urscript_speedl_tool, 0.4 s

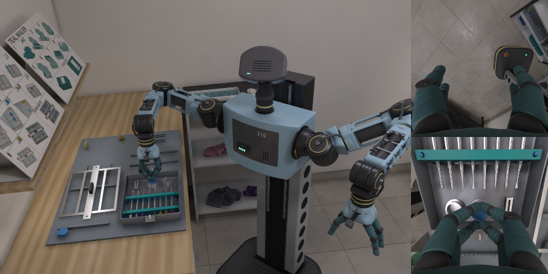R -271 919 1268, 1 99 -10, -100 0 -9, 0, tips 19 -5 131, 19 8 131, -19 5 131, -19 -7 131. L 379 869 841, 0 100 0, -77 0 64, 112, tips 19 66 131, 19 -66 131, -19 -66 131, -19 66 131. Base. Camera 980, -3 51 86, 100 6 0

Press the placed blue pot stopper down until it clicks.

speedl(in_tool([0.003, 0.001, 0.002, 0.01, -0.23, 0.00]), a=5) # right
rq_move(255) # right
set_thumb([0.000, 0.000, 0.000]) # right
set_index([0.000, 0.000, 0.000]) # right
set_middle([0.000, 0.000, 0.000]) # right
set_ring([0.000, 0.000, 0.000]) # right
speedl(in_tool([0.000, 0.000, 0.000, 0.00, 0.00, 0.00]), a=5) # left
rq_move(0) # left
set_thumb([0.000, 0.000, 0.000]) # left
set_index([0.000, 0.000, 0.000]) # left
set_middle([0.000, 0.000, 0.000]) # left
set_ring([0.000, 0.000, 0.000]) # left
set_base([0.000, 0.000, 0.000])
